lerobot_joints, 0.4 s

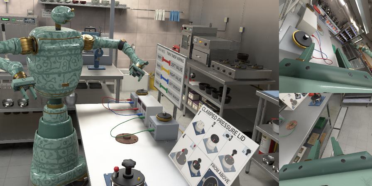R joints 115 86 -123 115 48 -39 -111, 535 -442 193, 83 1 -56, 1 -100 -1, 34. L joints 76 83 -94 98 -4 42 -90, 505 338 200, 61 -77 -20, -57 -60 56, 64. Torso joints 350. Base. Camera 1952 -1097 708, -67 69 -29, 70 71 7
{"right_j1.pos": 114.6, "right_j2.pos": 86.2, "right_j3.pos": -122.5, "right_j4.pos": 115.4, "right_j5.pos": 48.3, "right_j6.pos": -39.0, "right_j7.pos": -111.0, "right_grip.pos": 31, "left_j1.pos": 75.9, "left_j2.pos": 83.2, "left_j3.pos": -93.7, "left_j4.pos": 98.0, "left_j5.pos": -4.0, "left_j6.pos": 41.6, "left_j7.pos": -89.7, "left_grip.pos": 58, "t1.pos": 350.4, "forward.pos": 0.0, "left.pos": 0.0, "turn_left.pos": 0.0}

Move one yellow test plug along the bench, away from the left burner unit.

{"right_j1.pos": 114.6, "right_j2.pos": 86.1, "right_j3.pos": -122.5, "right_j4.pos": 115.4, "right_j5.pos": 48.3, "right_j6.pos": -39.0, "right_j7.pos": -111.0, "right_grip.pos": 31, "left_j1.pos": 77.4, "left_j2.pos": 90.0, "left_j3.pos": -92.8, "left_j4.pos": 99.3, "left_j5.pos": -19.1, "left_j6.pos": 35.5, "left_j7.pos": -83.5, "left_grip.pos": 46, "t1.pos": 350.4, "forward.pos": 0.1, "left.pos": 0.2, "turn_left.pos": 0.0}
